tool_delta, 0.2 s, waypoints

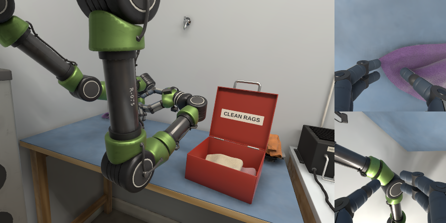R -87 177 827, -93 24 26, -4 65 -76, 32, tips 0 -25 145, 12 24 147, -12 24 146. L -146 354 1121, 2 100 -2, -70 3 71, 32, tips 0 25 146, 12 -24 146, -12 -24 147. Base. Camera 397, 2 25 97, 100 -7 0

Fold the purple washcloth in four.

R499499500499500500501t500500500i500500500m500500500 L502504500499499471499t500500500i500501500m500500500 B500500500
